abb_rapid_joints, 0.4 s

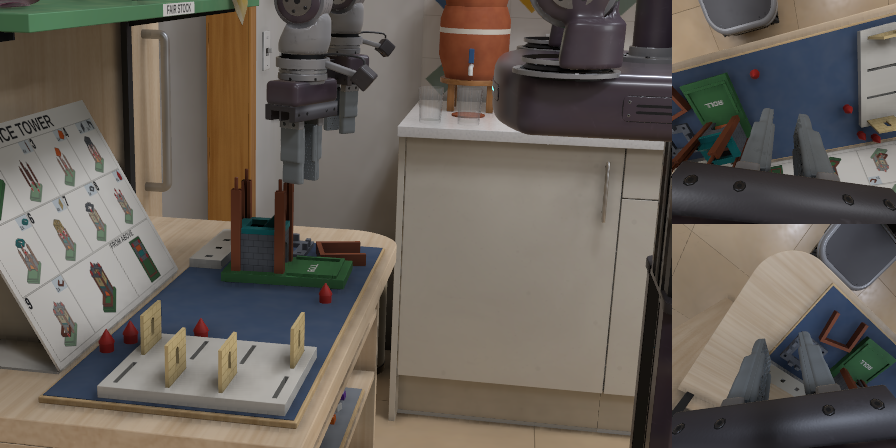R joints 8 14 51 86 0 29 -57, 421 -237 208, 1 0 -100, -76 65 -1, 32. L joints -1 23 29 108 0 19 -22, 395 180 206, 0 0 -100, 40 92 0, 24. Torso joints 897. Base. Camera 112 1452 467, 18 -95 -25, -98 -19 2
T_ROB_R: MoveAbsJ [7.7,13.6,51.3,85.5,0.0,29.0,-57.5], vmax, fine, tool0;
T_ROB_R: g_MoveTo 32.1;
T_ROB_L: MoveAbsJ [-1.5,23.5,29.2,108.2,0.2,18.8,-22.3], vmax, fine, tool0;
T_ROB_L: g_MoveTo 23.8;
Set_torso [897.1];
Set_base [0.0,0.0,0.0];

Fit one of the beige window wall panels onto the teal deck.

T_ROB_R: MoveAbsJ [7.7,13.7,51.3,85.5,-0.1,29.0,-57.4], vmax, fine, tool0;
T_ROB_L: MoveAbsJ [13.3,19.9,31.2,113.4,-1.4,15.1,-54.4], vmax, fine, tool0;
